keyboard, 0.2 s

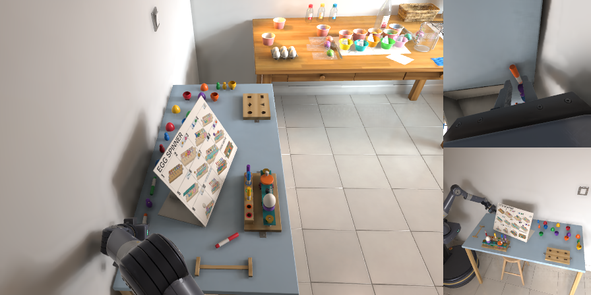R -328 914 549, -1 77 63, -100 1 -2, 25. Base. Camera 957, -3 70 71, 100 5 0

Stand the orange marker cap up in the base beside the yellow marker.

> f19 e1
